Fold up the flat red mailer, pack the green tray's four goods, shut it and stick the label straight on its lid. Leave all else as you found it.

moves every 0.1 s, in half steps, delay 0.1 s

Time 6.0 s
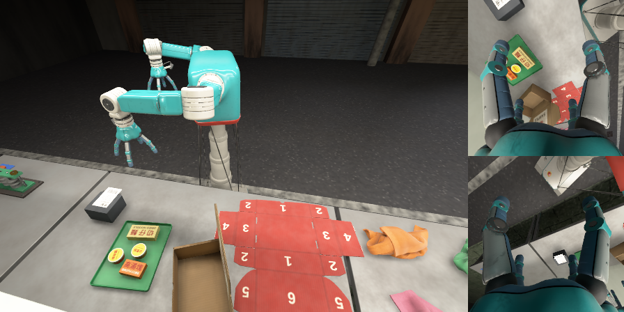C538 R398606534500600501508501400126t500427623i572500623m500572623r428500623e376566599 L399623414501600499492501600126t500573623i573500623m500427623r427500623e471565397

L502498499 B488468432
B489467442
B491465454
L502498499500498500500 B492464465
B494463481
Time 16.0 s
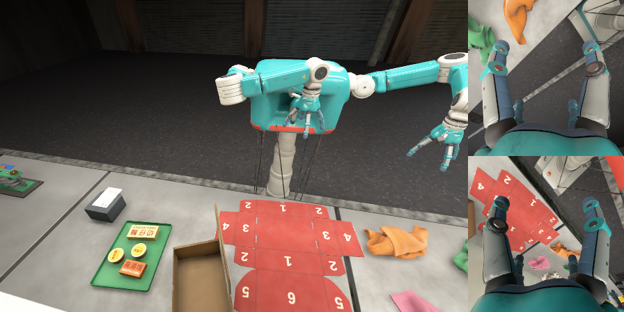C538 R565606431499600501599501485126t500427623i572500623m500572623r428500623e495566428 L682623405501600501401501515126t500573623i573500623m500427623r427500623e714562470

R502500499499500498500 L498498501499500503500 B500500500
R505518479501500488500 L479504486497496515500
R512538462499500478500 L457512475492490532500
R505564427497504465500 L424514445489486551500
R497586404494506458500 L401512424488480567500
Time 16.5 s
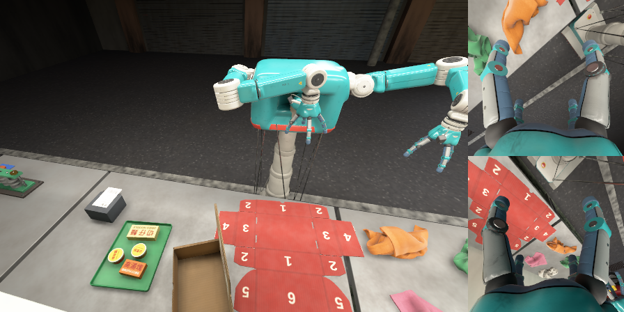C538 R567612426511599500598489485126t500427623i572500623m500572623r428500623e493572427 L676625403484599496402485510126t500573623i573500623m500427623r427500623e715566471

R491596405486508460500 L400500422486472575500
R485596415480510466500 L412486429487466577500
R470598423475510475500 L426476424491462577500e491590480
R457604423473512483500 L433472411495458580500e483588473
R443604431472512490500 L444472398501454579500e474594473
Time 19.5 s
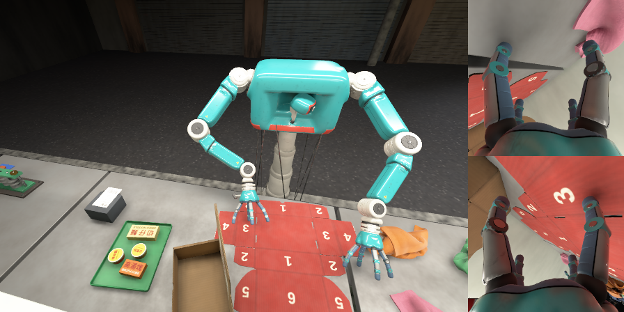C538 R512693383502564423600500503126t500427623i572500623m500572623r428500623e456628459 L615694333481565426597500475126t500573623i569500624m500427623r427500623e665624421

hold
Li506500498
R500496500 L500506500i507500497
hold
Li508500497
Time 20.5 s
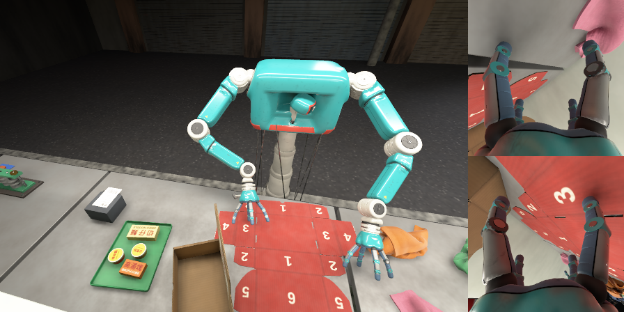C538 R512693383502564423600500503126t500427623i572500623m500572623r428500623e456628459 L615694333482565426597500475126t500573623i570500624m500427623r427500623e665623421

R500508500 L503500528i512500495
R501506502 L503498528i513500494
L503498519i513500494
Ri503500499 L503500510
Ri504500499
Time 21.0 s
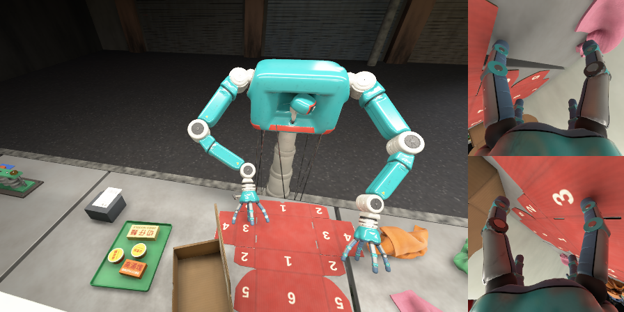C538 R512694383502565424600500503126t500427623i570500624m500572623r428500623e456628459 L615693338481564426597500475126t500573623i573500623m500427623r427500623e669625424

Ri504500498
Ri505500498 Li508500496
R505504509 L506502511
R512506527497502499500i506500498 L513502525500502500500
R522506545499504498500 L518502534500504500500i507500497
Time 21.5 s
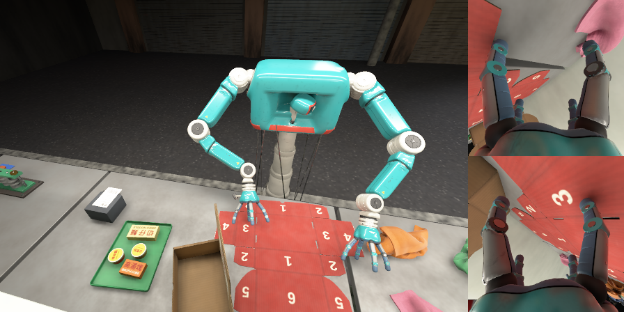C538 R512694384502565424600501503126t500427623i568500625m500572623r428500623e456628459 L616693339481564426597500475126t500573623i574500623m500427623r427500623e670625424

R525504555499504498500i510500496 L518502538
R525502555499504498500i512500495e503520519 L519502535500504500500
R524502553500504500500i513500494e506518515 L519502535500504500500
R523504551500504500500i514500494e508520516 L519502535500504500500
R524504549500504500500i515500494 L519502535500504500500
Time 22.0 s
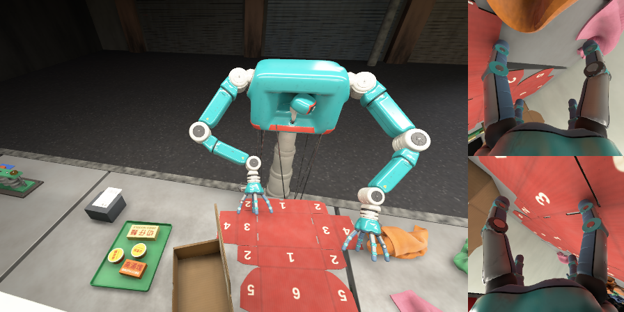C538 R518694397500564423600500500126t500427623i567500625m500572623r428500623e457633463 L620693348478564427596500472126t500573623i573500623m500427623r427500623e679624429

R519504540i516500493 L514500527i508500496
R509504522502502499500i516500493 L507500514
Ri516500492
Ri516500492
Ri516500491
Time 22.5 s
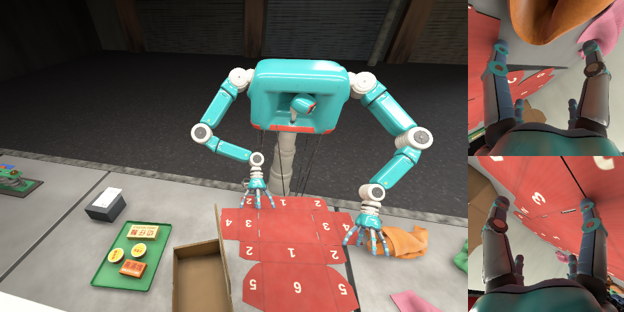C538 R521694402498564423600500498126t500427623i570500625m500572623r428500623e458636465 L622693352477565427596500470126t500573623i573500623m500427623r427500623e683624432

R500492504500500500500t500509500i498500498m500492500r508500500 Li507500496
R497470499499498503500t500512500i491500499m500488500r512500500
R489462479498492508500t500511500i487500501m500489500r511500500
R478478450497484515500t500507500i490500501 Li506500497
R472496431495480521500t500506502i487500503m500488502r512500502
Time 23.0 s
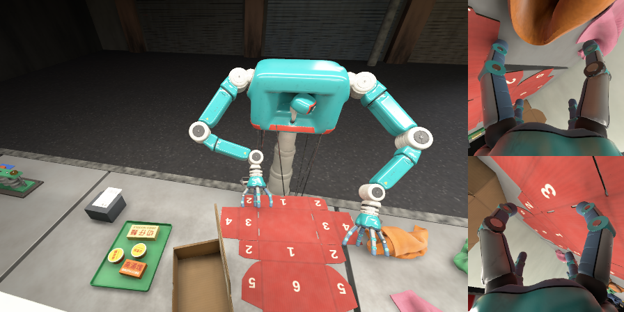C538 R520689399499564423600504502108t500439623i562500623m500561624r439500624e456633464 L622693352477565427596500470126t500573623i574500622m500427623r427500623e683624432

R468502426493478522500t500496500i497500500m500498500r502500500
R469504428493478522500t500498499i498500499m500498499r502500499 Li505500498
R469504428494478523500t500500498e505466466
R471504427496478522500t500504499
R468502426496478522500t500516500i478500499m500479499r521500499 Li505500498
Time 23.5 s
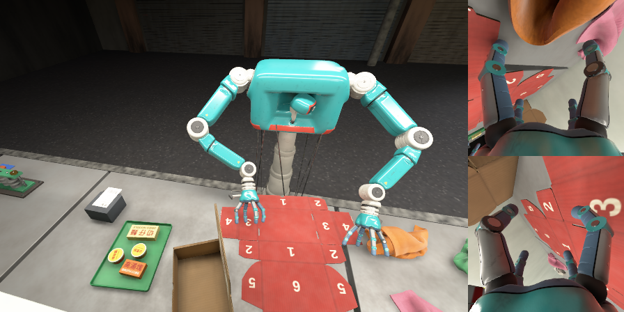C538 R511691379502560420594526522102t500441623i556500623m500556623r444500623e456624456 L622693352477565427596500470126t500573623i574500622m500427623r427500623e683624432

R470504430493478522500t500502500i501500500m500501500r499500500
R472506434493478522500t500498500i504500500 Li505500499
R478510446496484518500 Li504500499
R489520470498492510500
R494530489499496503500
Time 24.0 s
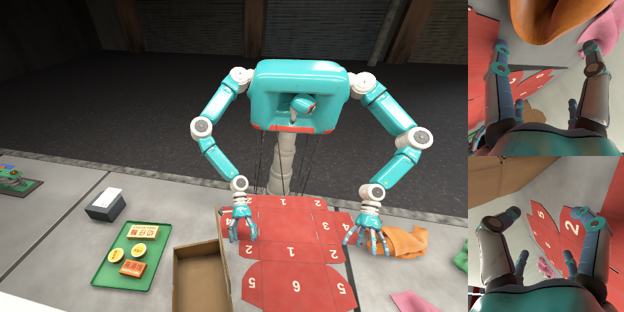C538 R504693362506557418583543536098t500444623i555500623m500556623r444500623e461619449 L622693352477565427596500470126t500573623i573500623m500427623r427500623e683624432

R498532496
R499522498
R501510502
Ri503500500
hold
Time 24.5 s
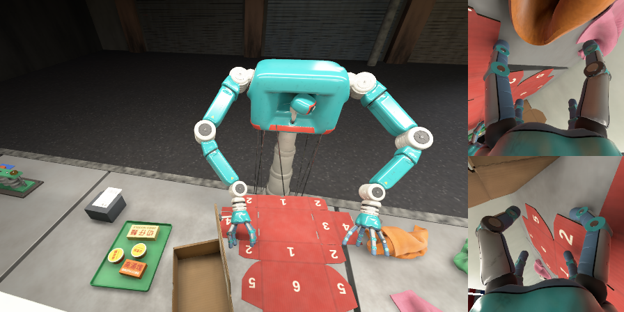C538 R503699361506557418582544537100t500444623i553500623m500557623r443500623e465624449 L622693353477565427596500470126t500573623i573500624m500427623r427500623e683624432

R503500501i506500500 L501502502i504500497
R503502510i507500499
R501504527i507500499
R499504537506508494500i508500499 L502500499498502501500
R499502537515518485500i510500499 L504500498498506501500
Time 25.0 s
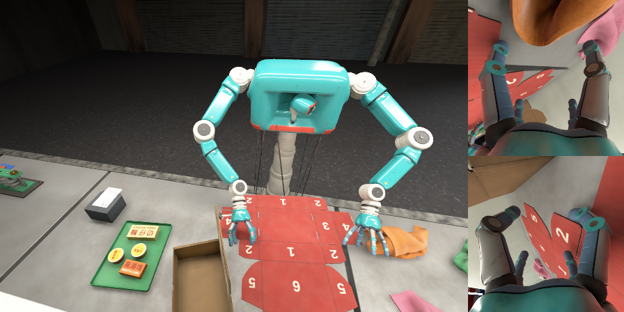C538 R503699364506557418582544537100t500443623i551500623m500557623r443500623e463624450 L622693353477565427595500470126t500573623i573500623m500427623r427500623e683624432

R500502534523524479500i511500499 L508500498498508501500
R499504532525528478500i512500499 L509502500497510499500
R502504533522526482500i514500498e495486496 L508502502497510499500i503500499
R504504538516520487500i515500498e494494501 L508500502499508498500i504500499
R506504533508514494500i516500498e494502506 L508500502499506498500
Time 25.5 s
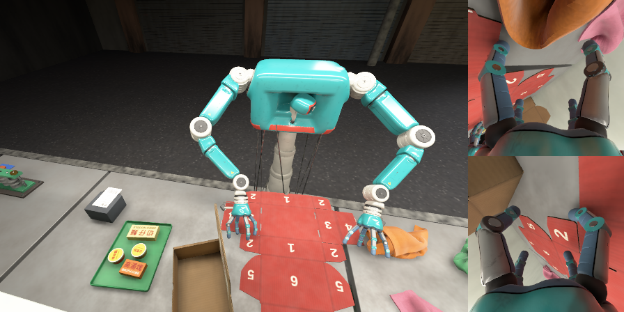C538 R503699372500570429594524524100t500443623i552500623m500557623r443500623e460621450 L623693353471564429593501463126t500573623i572500623m500427623r427500623e685623432

Ri516500498
Ri517500497
R499506507i517500497
Ri518500497
Ri519500497 B496500497
Ri520500496 Li506500498 B483500491
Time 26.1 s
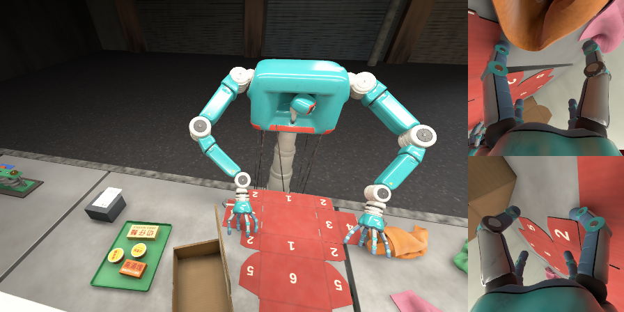C538 R503699374498571430595523520100t500443623i553500624m500557623r443500623e459620450 L624693353470564430592500461126t500573623i572500623m500427623r427500623e685622432

Ri521500496 B468500483
Ri523500495 B460500480
Ri524500495 Li509500496 B461499479
Ri522500495 L499502498 B471498481
B486498487
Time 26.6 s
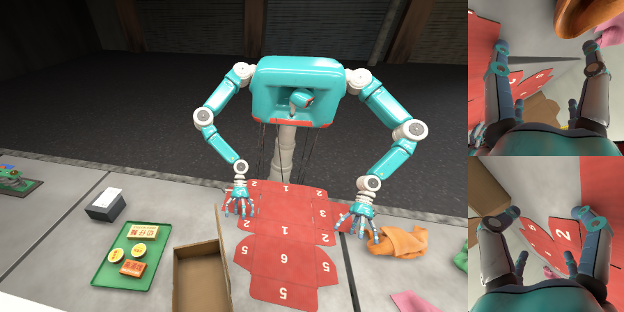C538 R500699395494571430596523515100t500443623i556500623m500557623r443500623e460620472 L619693367467564431590500457126t500573623i573500623m500427623r427500623e685622442

Ri520500495
Li504500498
Li502500498
Li501500499
hold
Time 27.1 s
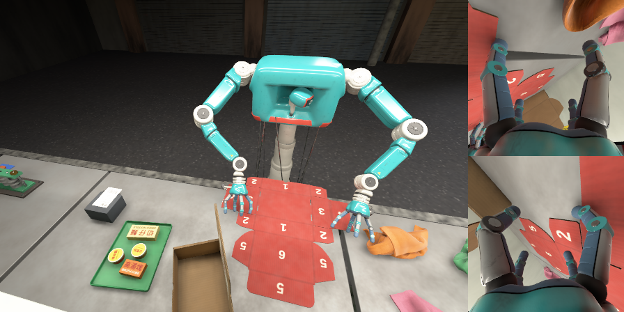C538 R499699399493572431597522513100t500443623i556500623m500557623r443500623e460620478 L617693369466565432589499454126t500573623i575500622m500427623r427500623e684621442

Li502500499
hold
Li501500500
hold
R500494500 L499496498500500500500 B500500500
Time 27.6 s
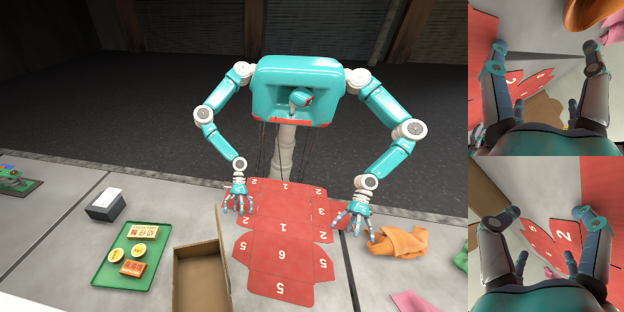C538 R499699399493572431597522513100t500443623i556500623m500557623r443500623e460620478 L617693369466565432589499454126t500573623i574500622m500427623r427500623e684621442

R503468505500506496500i521500494 L498476496i501500500
R508446516499514485500i517500495 L494456497501498502500i501500500
R524452537498534462500i500500499 L481460510510488502500i498500501
R539476556499552442500i486500504 L462474522521476500500
R542492562499562435500i483500504 L450492529528470501500
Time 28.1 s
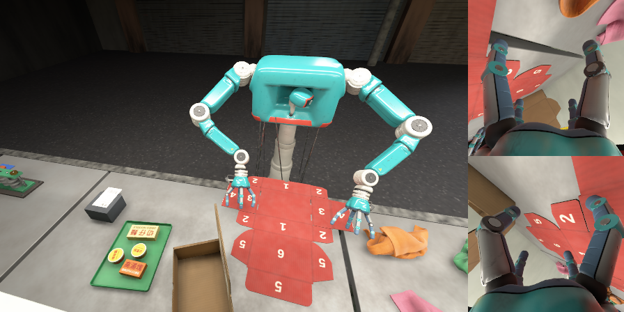C538 R503690405494573432600502494100t500443623i573500619m500557623r443500623e456618481 L614687370470569435592502460126t500573623i574500623m500427623r427500623e684616440

R542494562500564432500i487500503e500562556 L447506533530468502500
R545494564499564430500e507564560 L448512534530468500500
R545496564498564433500 L448510534530468500500
R545498564500564432500 L448510534530468502500
R544496562499564430500i499500500 L449512532530468502500
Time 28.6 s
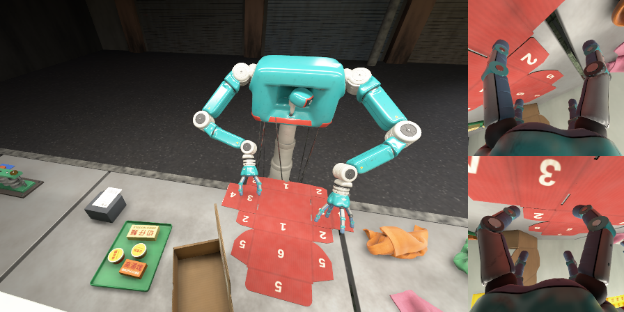C538 R513690420499574432569451446100t500443623i558500623m500557623r443500623e457636497 L601689378485584448599510488126t500573623i573500623m500427623r427500623e670618433

R545496564501562429500 L449512532530468500500
R545496569503560428500e545564594 L447512533530468500500
R547496572502558427500e550556603 L447512533530468502500
R549496571504556426500 L449512532530468502500
R552496572503554424500 L449512532530468500500
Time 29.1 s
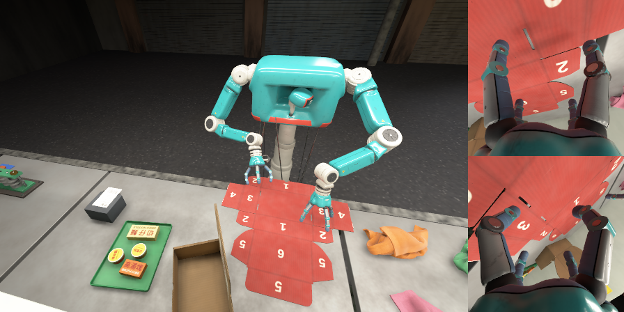C538 R528690440509571431478433429100t500443623i557500623m500557623r443500623e468654522 L586694387497597474596509525126t500573623i573500623m500427623r427500623e652623431

R550498573503552424500 L451512531530468500500
R548498574504552423500 L454518529528470501500
R550500573504552423500e592498635 L461526525523476501500
R555514566502548427500 L477532517514486501500
R555530552500542436500 L490538507505494502500
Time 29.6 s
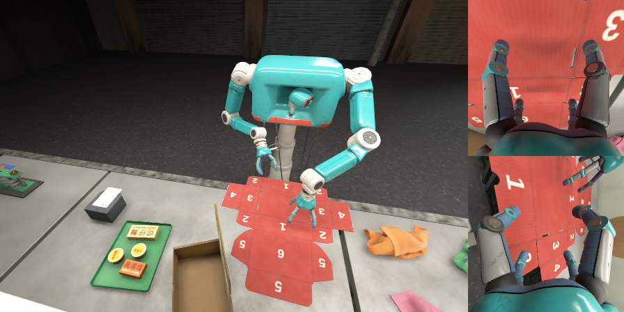C538 R542690459522562424413477456100t500443623i557500623m500557623r443500623e490660557 L574700395500600499586500551126t500573623i573500623m500427623r427500623e633626433

R549552524499526460500 L499534503
R536568492498510483500 L500526500500500500500
R522562468 L499522498
R507542453497500499500 L498518501
R498516445e490520447 L501518502
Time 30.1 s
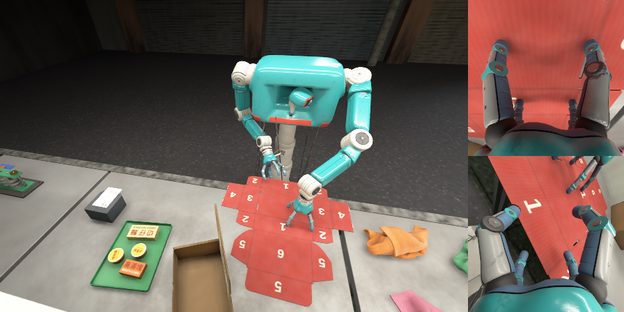C538 R552704460523555420404500472100t500443623i557500623m500557623r443500623e511659567 L573707396500600499585501552126t500574623i574500623m500427623r426500623e628629436

R492496446e479518448 Lt500498501i499500500
R491492466e483512468 Lr502500501
Re494504489 Li498500500
Lt500497501
R499498498 Li498500501
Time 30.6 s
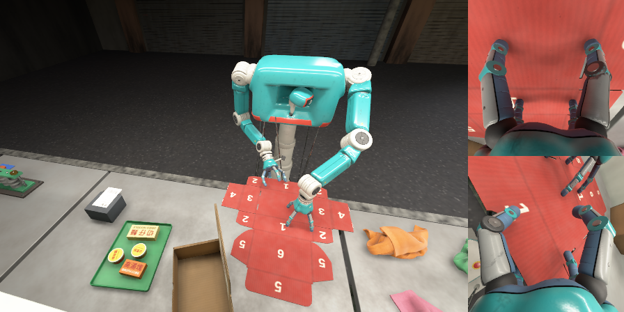C538 R551705451523554419404500472100t500443623i557500623m500557623r443500623e508662558 L573707396499600499585501552126t500575622i574500622m500427623r426500623e627629436

Lt500496501r503500501
hold
R498498496 Lt500495502i497500501
R497500495 Li497500502
Lt500495503r504500502
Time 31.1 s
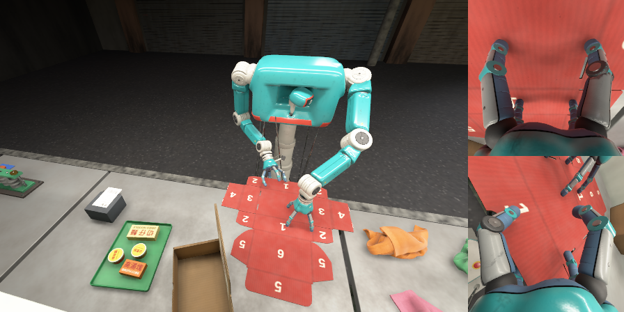C538 R551705451523554419404500472100t500443623i557500623m500557623r443500623e508662558 L573707396499600499585501552126t500575622i574500622m500427623r426500622e627629436

Lt500494503
Li496500501
Li496500501
R501482497503500501500 Lt500494502r505500502
R503452496508500502500
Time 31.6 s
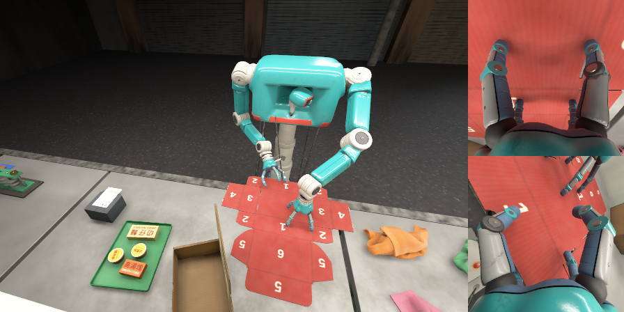C538 R551705451523555420404500472100t500443623i557500623m500557623r443500623e508662557 L573707396500600499585501552126t500574623i573500623m500427623r426500623e627629436

R501432488514500504500 Lt500493502
R498426474518498504500r502500500 Li496500502
R494430455519498506500 Lr505500502
R492442438519500506500r505500501 L504520503i495500502
R488456427514500506500r507500501 Lt500492503
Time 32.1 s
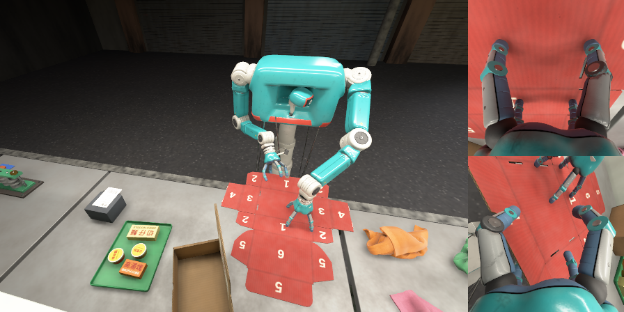C538 R550689445521566428404500472100t500443623i557500623m500557623r437500622e507664549 L573707395500600500585500553126t500574622i574500623m500427623r427500623e627628436

R485468420508500502500r512500502e500506405 Lm500500501r506500502
R484484418503500501500r516500503e491500414 Li495500502
R484504418r518500503 Lm500501501
R486520431r520500503
R489530449r520500502 Lm500503501r506500503
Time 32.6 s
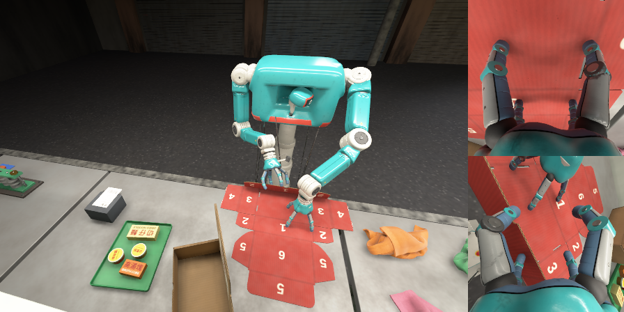C538 R546686426520571433404501472100t500443623i557500623m500557623r437500622e508665527 L573707395500600500585500553126t500573623i573500623m500425623r426500623e627628436

R492528468r517500502 Lr507500503
hold
R498510488 Lm500504501
Rr509500502
R501496497 Lm500505502r508500503
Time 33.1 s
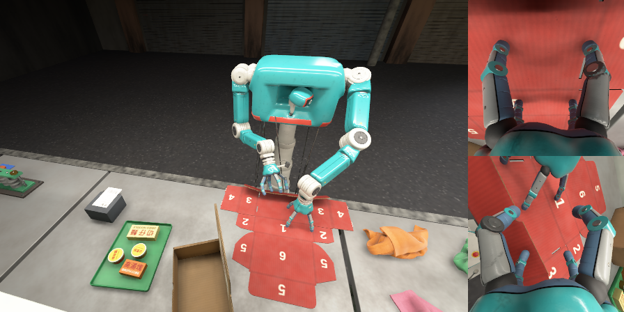C538 R545689422520572433404501472100t500443623i557500623m500557623r447500623e507665522 L573707395500600500585500553126t500572623i572500623m500425622r426500623e626628436

R506476515r508500502 Lm500505502
R511468537r506500502 Lm500506502
R514478561r502500501e500506556
R511494571496496500500r498500500 Lt500494502m500506502r509500503
R504508572496492500500r496500500 Lm500506502
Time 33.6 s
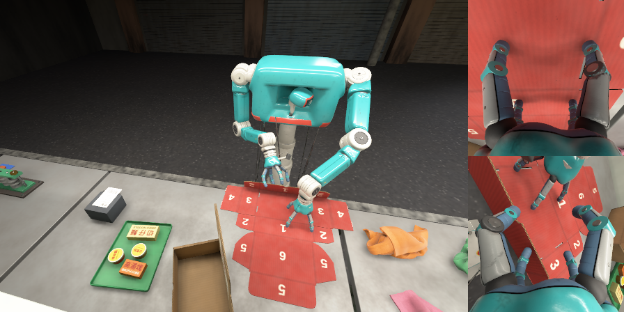C538 R547684432520571432404500472100t500443623i557500623m500557623r453500625e508665529 L573707395500600500585500553126t500572623i573500623m500426622r426500623e626628436

R485516565497480499500r495500499 Lt500495502
R454518549501462502500r493500499 Lm500507503
R432518538504450503500r494500499 Lr509500503
R427516534504446503500 Lm500507503r510500503
R434514530503452501500e355442482
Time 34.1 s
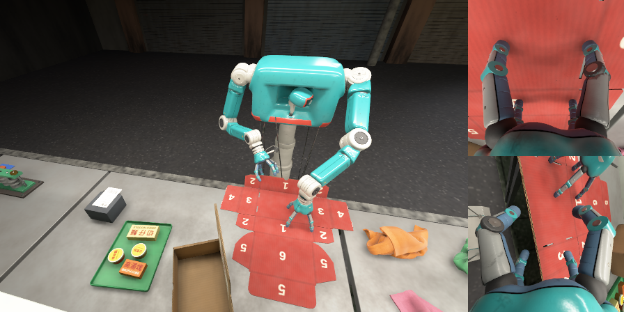C538 R538688448539571441417499444100t500443623i557500623m500557623r445500624e486663541 L573707395500600500585500553126t500572623i572500623m500426623r427500623e626628436

R449510523503462501500 Lm500507503
R466506513503476501500
R487502505 Lt500495502r509500504
Lm500507503
Li497500502
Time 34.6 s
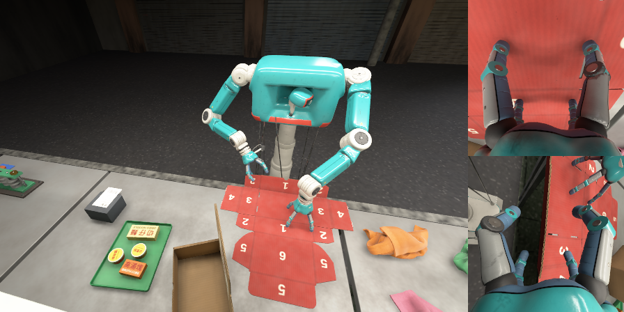C538 R528690453552572454434500425100t500443623i557500623m500557623r444500624e462651538 L573707395500600499585500553126t500572623i572500623m500427623r427500623e627628436

Lm500508503
R492496484500490500500 Lr509500503
R474488459500474500500 Li497500501
R475478436500464500500
R501470425500462500500
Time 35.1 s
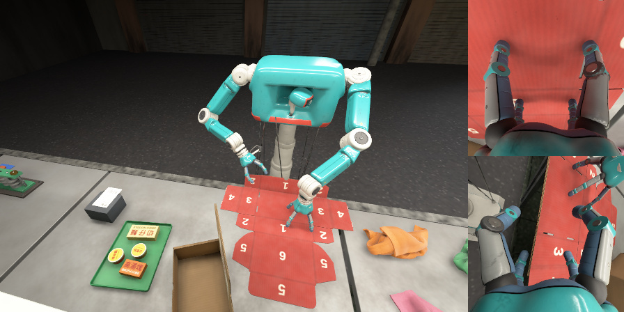C538 R525689447557572460443500418100t500443623i557500623m500557623r444500624e457648531 L572707395500600499585500553126t500572623i572500624m500427623r427500623e627628436

R535472429501468502500
R560476439500474500500r501500500 Lm500507502
R575486462500478500500r503500500 Lt500496501i497500500
R582498488500482500500r504500500
R578506511500484500500r505500500
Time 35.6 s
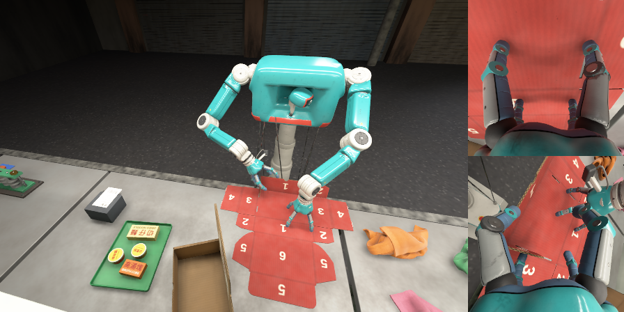C538 R538683433566572477467500406100t500443623i557500623m500557623r440500623e460644505 L572707395500600499585500553126t500573623i573500623m500427623r427500623e627628436

R566510531500486500500 Li497500501
R551514541500488500500r504500501
R536516542500490500500
R522512529500492500500 Li497500502r510500503
R509506513 Lm500508503
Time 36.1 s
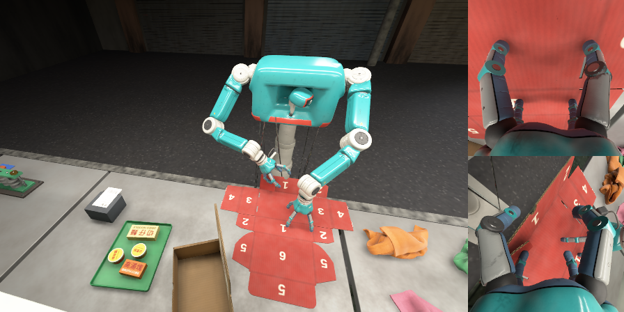C538 R553687442568572485478500402100t500443623i557500623m500557623r445500623e468648502 L572707395500600499585500553126t500573623i573500622m500427623r427500623e627629436

R501500502
hold
Rr499500500
hold
R490494485500504500500
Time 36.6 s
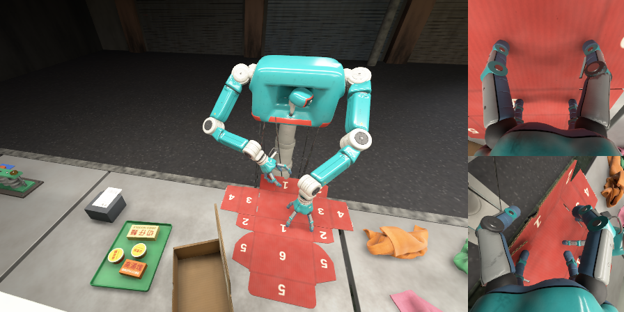C538 R553687443568572486480500402100t500443623i557500623m500557623r446500624e468648502 L572707395500600499585501553126t500573623i573500623m500427623r427500623e627629436

R473484462500510500500r498500499
R453480450500514500500
R435482455502516499500r498500499
R443488469502512499500r499500500 Lt500495502
R472494485500506500500
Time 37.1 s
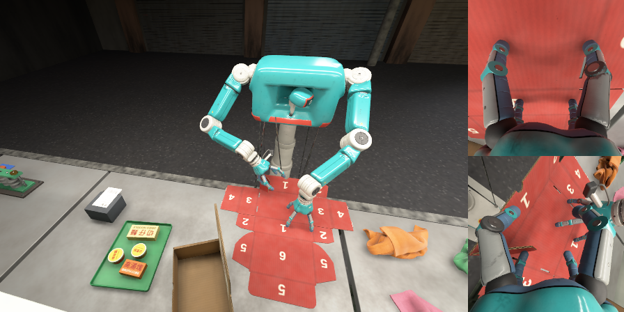C538 R542684433566572479469500405100t500443623i557500623m500557623r444500623e464645501 L572707395500600499585500553126t500573623i573500623m500427623r427500623e627629436

hold
hold
hold
hold
hold
R503498501
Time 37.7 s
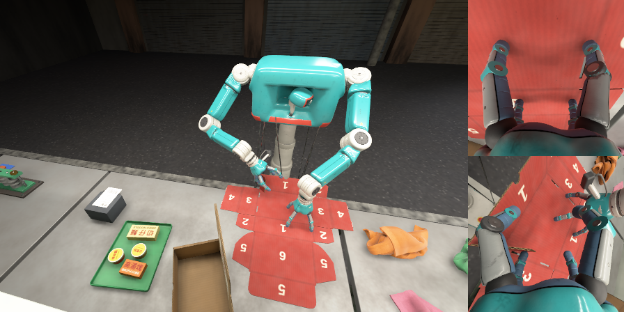C538 R540683432566572478468500405100t500443623i557500623m500557623r443500623e463645502 L572707395500600499585500553126t500573623i573500623m500427623r427500623e627629436

hold
hold
hold
R464500505500508500500 Lt500490501i491500500m500511501r511500501
R431500514500514500500 Lt500487500i488500500m500513500r513500500
R420494524500516500500 Li487500500
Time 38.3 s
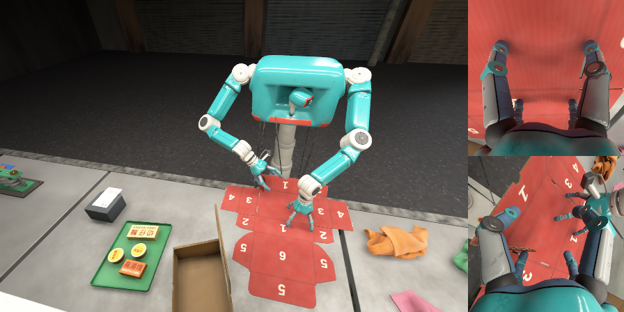C538 R538683433565572476466500406100t500443623i557500623m500557623r443500623e461644504 L572707395500600499585501553126t500573623i572500623m500427623r427500623e627629436

R427482525498512501500 L506514506t500493501i486500501m500515501r515500501
R435464501491498505500 L505494504t500484504i475500504m500525504r525500504
R441454470481484510500 L504470507501500502500t500468502i455500499m500546499r546500499e527490488
R454472447471472518500 L493454529502498512500t500458496i444500488m500557488r557500488e552492486
R468500440464464521500 L479450559506498524500t500464491i454500483m500546483r546500483e569508498
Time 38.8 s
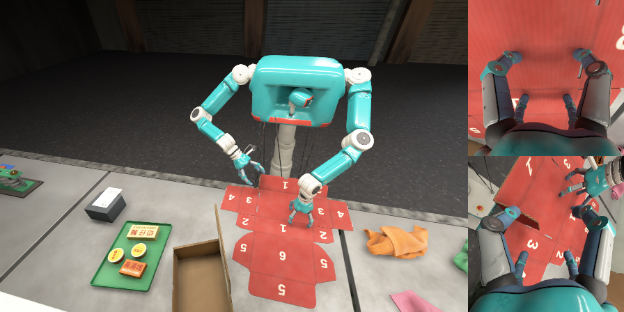C538 R520678435562572469462494408100t500443623i557500623m500557623r443500623e450637513 L573706396500600500585500552100t500559624i554500624m500445624r445500624e630628435

R480514441462462522500 L472464580509498534500t500519499i529500501m500471501r471500501e570528513
R487510462474476516500 L480482556507498526500
R495502487 L492494520
hold
hold
